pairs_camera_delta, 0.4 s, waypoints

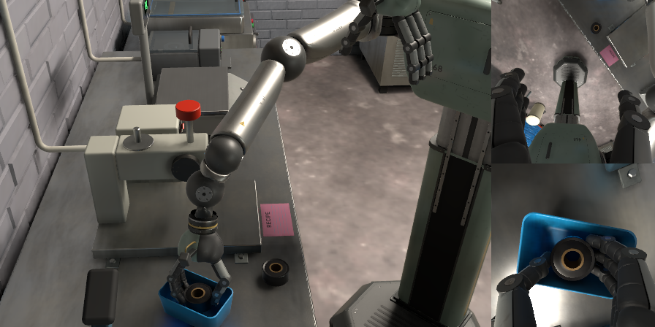R -99 274 1157, -8 96 26, -97 -14 20, 52, tips 0 -36 145, 23 26 146, 0 34 147, -23 28 146. L 238 -183 965, 1 82 57, -74 -38 56, 126, tips 0 76 145, 23 -74 147, 0 -74 147, -23 -74 147. Camera 902, -1 -82 -57

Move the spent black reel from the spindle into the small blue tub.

R: position x=+0 y=+14 z=+9 rotation rx=-0.1 ry=-0.1 rz=+0.1 grip=-15 thumb thumb_x=+0 thumb_y=+19 thumb_z=-5 index index_x=+0 index_y=-7 index_z=-1 middle middle_x=+0 middle_y=-17 middle_z=-4 ring ring_x=+0 ring_y=-8 ring_z=-1 | L: position x=+0 y=+0 z=+0 rotation rx=+0.0 ry=-0.1 rz=+0.1
